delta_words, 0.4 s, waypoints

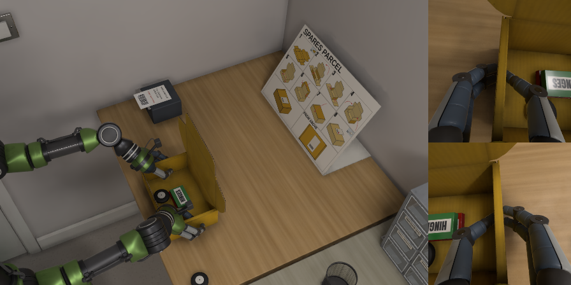R -52 1333 757, 60 75 28, 43 0 -90, 4, tips 0 -10 144, 12 12 146, -12 11 146. L -150 1333 964, 60 76 27, 42 0 -91, 4, tips 0 11 145, 12 -10 146, -12 -10 147. Base. Camera 2121, 0 78 63, 100 0 0

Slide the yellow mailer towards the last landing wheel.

R left 2 up 3 near 1 tipaway 0 close 4i500500500m500500500 L left 1 up 3 near 1 tipaway 0 close 4t500500500i500500500m500500500 B500500500
